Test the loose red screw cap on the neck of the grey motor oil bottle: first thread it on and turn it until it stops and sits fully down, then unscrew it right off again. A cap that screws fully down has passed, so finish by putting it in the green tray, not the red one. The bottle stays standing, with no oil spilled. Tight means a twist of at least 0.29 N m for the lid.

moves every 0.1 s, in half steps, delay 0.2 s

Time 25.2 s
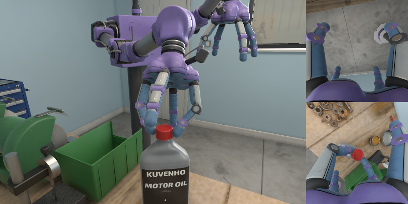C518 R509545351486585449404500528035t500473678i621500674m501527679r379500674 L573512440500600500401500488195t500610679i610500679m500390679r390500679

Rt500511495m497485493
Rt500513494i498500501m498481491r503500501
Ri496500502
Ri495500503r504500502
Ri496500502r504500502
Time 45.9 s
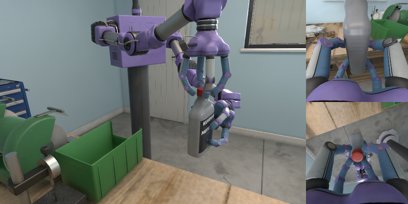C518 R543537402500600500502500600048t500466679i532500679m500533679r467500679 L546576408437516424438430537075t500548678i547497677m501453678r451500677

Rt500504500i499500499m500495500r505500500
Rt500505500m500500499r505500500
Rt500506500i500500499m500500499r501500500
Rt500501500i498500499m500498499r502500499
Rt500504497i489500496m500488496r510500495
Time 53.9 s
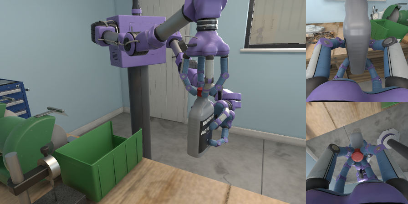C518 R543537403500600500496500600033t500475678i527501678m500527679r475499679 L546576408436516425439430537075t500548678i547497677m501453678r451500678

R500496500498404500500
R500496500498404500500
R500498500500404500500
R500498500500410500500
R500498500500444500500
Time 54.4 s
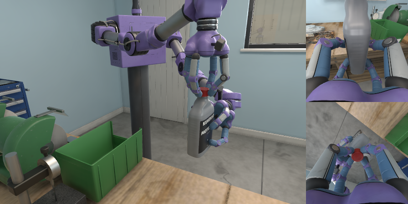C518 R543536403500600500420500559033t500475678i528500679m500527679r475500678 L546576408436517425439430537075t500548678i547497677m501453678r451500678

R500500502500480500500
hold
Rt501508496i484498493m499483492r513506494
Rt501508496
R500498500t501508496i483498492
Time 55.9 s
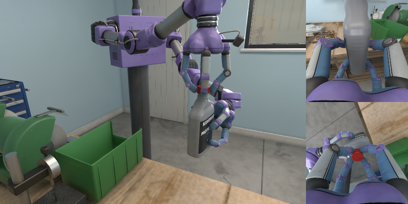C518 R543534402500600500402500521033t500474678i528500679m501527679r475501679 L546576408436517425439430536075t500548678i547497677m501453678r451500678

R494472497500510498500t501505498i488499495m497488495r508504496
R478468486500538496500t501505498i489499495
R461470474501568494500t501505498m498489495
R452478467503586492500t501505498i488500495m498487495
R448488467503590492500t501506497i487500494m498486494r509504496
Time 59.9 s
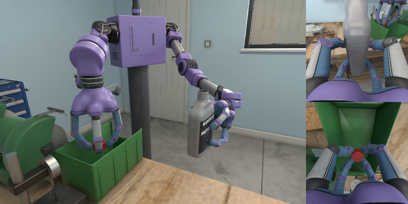C518 R459574383498600498529498404034t500474678i528500679m500528679r474500679 L546576408436517425439430536075t500548678i547497677m501453678r451500678

R500556500t501506497i487500494m499486494r510504495
R500544500t501507497i486500494r511504495 Lt501488495
R500534500t501507497
R500524500t501504498i490499496m499490495r507504497
R500518500t501504498
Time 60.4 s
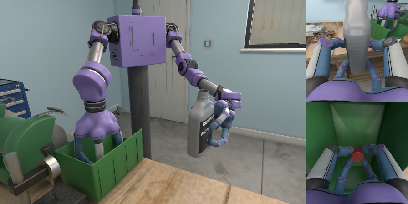C518 R459590383498600498529498404034t500474678i528500679m500528679r474500679 L546576408436517425439430536075t500548678i547497677m501453678r451500678

R500514500t501504498i489499495
R500510500t501504498m499489495
R500506500
hold
R498502502
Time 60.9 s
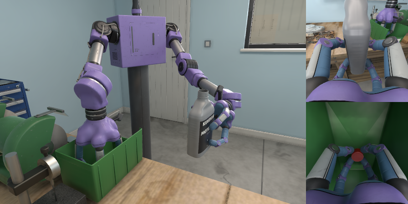C518 R459595382498600497529498404034t500474678i528500679m500528679r474500679 L546576408436517425439430536075t500548678i547497677m501453678r451500677

Rt501505498m499488495r508504496
Rt501506497i488499494m499487494r510504495
Rt501507497i487499494m499486494r511504495
R500502500t501505498i490499496m499489496r508503497
Rt500501500i497500499m500496499r503501499
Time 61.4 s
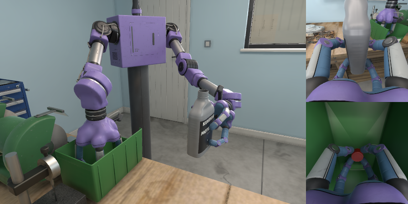C518 R459595382498600497529498404034t500474678i528500678m500528679r474500679 L546576408436517425439430536075t500548678i547497677m501453678r451500677

Rt500499500i501500500m500501500r499500500
Rt500496500i503500500m500503500r497500500
Rt500494500i505500500m500505499r495500500 Lt501489496m488518493
Rt500491500i509500500m500508499r490501499
Rt500490501i510500501r492501500
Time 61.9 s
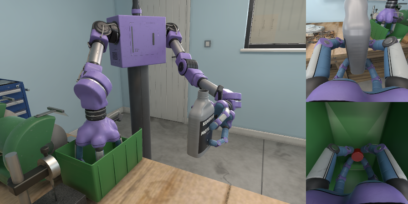C518 R459595382498600497529498404037t500473678i529500678m500529679r472499679 L546576408436517425439430536075t500548678i547497677m501453678r451500677

Rt500491501i509500501m500504500r495500500
R500500500i507500501m500501500r499500500
R500494502i504500501
R500484502t500503499i496500499m500496498r505500498
R500468500t500508498i489500497m500491497r509500497
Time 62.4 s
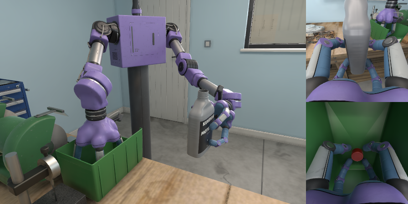C518 R459595382498600497529498404055t500462678i538500678m500537679r464500679 L546576408436517425439430536075t500548678i547497677m501453678r451500678

R500454500t500510497i486500495m500489496r512500495
R500432500t500498501i501500501m500502501r498500501
R500414500t500497502i505500503m500506503r492500503
R500406500
R500408500500502500500
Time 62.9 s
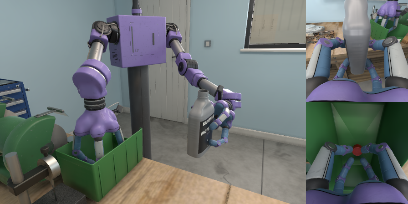C518 R459585383498600497529497404041t500468677i529500676m500528676r473500675 L546576408436517425439430536075t500548678i547497677m501453678r451500678

R506424497500512500500
R511444493502522500500m500501500
R519468490502528500500
R519484490500532500500
R519492492500530502500
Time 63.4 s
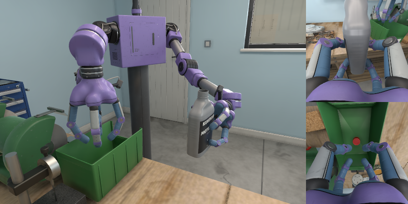C518 R460564382498600497521497402051t500465679i535500679m500535679r464500679 L546576408436517425439430536075t500548678i547497677m501453678r451500678

R517492492500528500500
R514496495500522500500
R510496495500516500500
R506498497500508500500
hold
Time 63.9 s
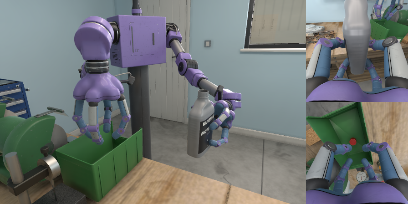C518 R465561380497600498495498400052t500464679i535500679m500536679r464500679 L546576408436517425439430536075t500548678i547497677m501453678r451500678

hold
Rt500499500i501500500
Rt500489504i516500505m500511504r484500504
Rt500470507i554500506m500531506r450500506
Rt500443504i583500494m500558504r422500497
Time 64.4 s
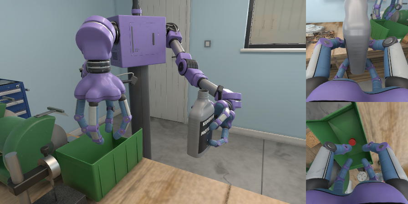C518 R466561379497600498491498400052t500464679i536500679m500536679r464500679 L546576408436517425439430536075t500548678i547497677m501453678r451500678

Rt500444498i588500477m500557498r416500481
Ri559500474m500534496r444500480
Rt500479494i529500482m500523494r472500485
Ri513500490m500513496r484500489
Rt500496498i507500494r488500490
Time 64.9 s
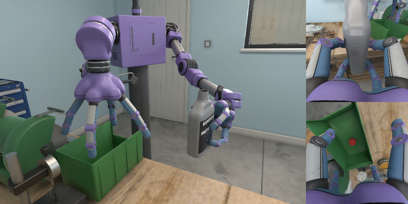C518 R466561379497600498491498400177t500400682i633500668m500597683r372500671 L546576408436517425439430536075t500548678i547497677m501453678r451500678

R502500502t500505500m500498499
R510494503498502498500t500518500m500489500
R523488506498504496500t500514500m500488500
R537482510497504492500m500489499
R548478515497504490500t500502499m500490499
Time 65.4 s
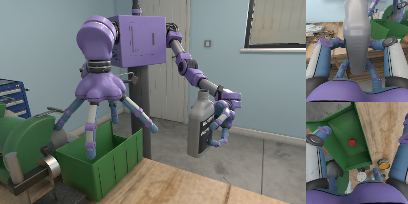C518 R467561379498600497491497400185t500399680i645500658m500603679r357501660 L546576408436517425439430536075t500548678i547497677m501453678r451500678

R554476518495504488500t500503500m500489500
R560474518495504486500t500505499m500488500
R560472520497506486500t500507500m500487500
R560470520497506486500t500508500m500488500
R559470522497504488500t500508500m500488500
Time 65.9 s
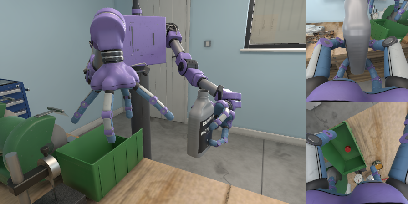C518 R480555383507600493487494401156t500410679i646500657m500586679r354500658 L546576408436517425439430536075t500548678i547497677m501453678r451500678

R559470522497504488500t500507500m500488500
R559470522499504488500t500507500m500488500
R557470524499504488500t500508500m500488500
R557470524499504488500t500509500m500488500
R557468524499504488500t500511500m500488500
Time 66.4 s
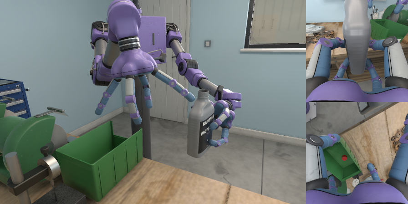C518 R496547389517598490481493402126t500422679i646500657m500567679r354500657 L546576408436517425439430536075t500548678i547497677m501453678r451500678

R557468524499504488500t500512500m500488500
R557468526499506488500t500512500m500488500
R557468528499506488500t500512500m500488500
R555468526501504488500t500512500m500488500
R555470526501504490500t500512500m500495500
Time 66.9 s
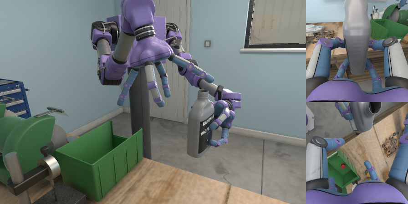C518 R512538395527595487476494403092t500439679i646500657m500550679r354500657 L546576408436517425439430536075t500548678i547497677m501453678r451500678

R555470526501504490500t500512500m500495500
R557470526501506490500t500512500
R557470524501508490500t500502499i499500501m500494498r501500501
R557474522501508492500t500503500i500500501m500499500r499500500
R550478519499506492500t500502499m500497499r500500501
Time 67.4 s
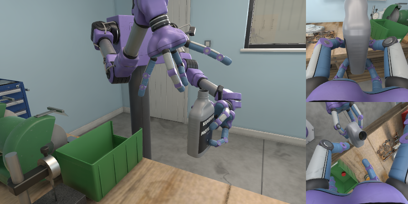C518 R527530402536592486471497404062t500458679i646500657m500539679r354500657 L546576408436517425439430536075t500548678i547497677m501453678r451500678

R542482514499506494500t500507498i496500504m500494498r504500504
R531486511502506496500t500501500i499500500m500500501r501500500
R517492506t500502500i499500501m500497499r501500501
R504498504500500498500t500499502i502500498m500505502r498500498
Rt500500501
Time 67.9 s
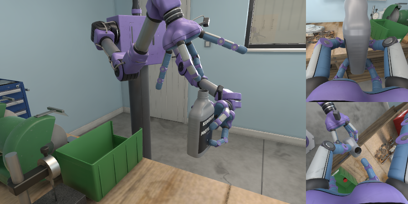C518 R540524407540590484464500407051t500463677i644500660m500533677r356500660 L546576408436517425439430536075t500548678i547497677m501453678r451500678

Ri501500499m500504501r499500499
R500502500t500501500m500501500
R497512494
R493524491 Lt501489497
R493536487
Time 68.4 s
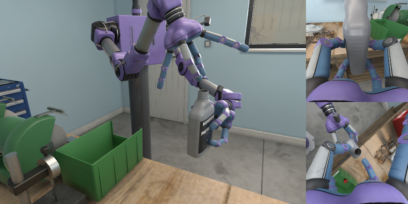C518 R541524407541590484464500407056t500462679i646500658m500537679r354500658 L546576408436517425439430536075t500548678i547497677m501453678r451500678

R496544484
R503544488
R509536491
R512526497
R510520499
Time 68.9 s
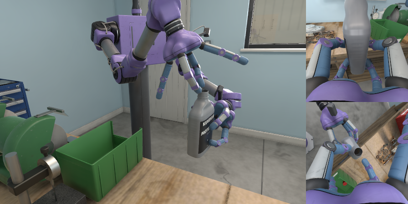C518 R540534404541590485464500407055t500463679i646500658m500537679r354500658 L546576408436517425439430536075t500548678i547497677m501453678r451500678

R506514499
R504508500
hold
hold
R500500500t500505500m500495500
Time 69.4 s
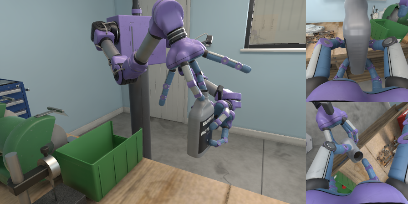C518 R542539403541590484464500407055t500463679i646500658m500537679r354500658 L546576408436517425439430536075t500548678i547497677m501453678r451500678

hold
Rt500505500m500495500
Rt500505500m500495500
Rt500505500m500495500
Rt500505500m500495500
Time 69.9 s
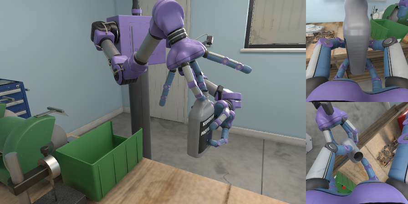C518 R542539403541590484464500407045t500468679i646500658m500533679r354500658 L546576408436517425439430536075t500548678i547497677m501453678r451500678

Rt500505500m500495500
Rt500505500m500495500
Rt500505500m500495500
Rt500501500m500499500
Rt500505497i498500502m500491496r502500502
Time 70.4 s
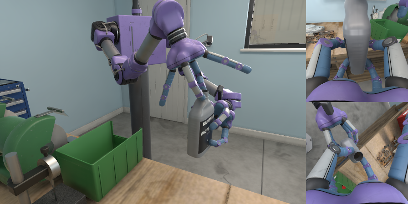C518 R542539403541590484464500407031t500476679i646500658m500526679r354500658 L546576408436517425439430536075t500548678i547497677m501453678r451500678

Rt500511493i493500506m500483490r507500506
Rt500515491m500477487
Ri492500506r508500506
Ri492500506r508500506
Ri492500506r508500506
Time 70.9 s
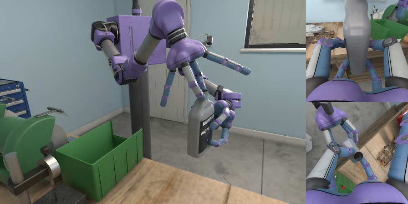C518 R542539403541590484464500407027t500477678i641500662m500524678r359500662 L546576408436517425439430536075t500548678i547497677m501453678r451500678

Ri492500505r508500505
Ri492500505r508500505
R500496502i492500505r508500505
R500492502i492500505r508500505
R500488500i492500504r508500504
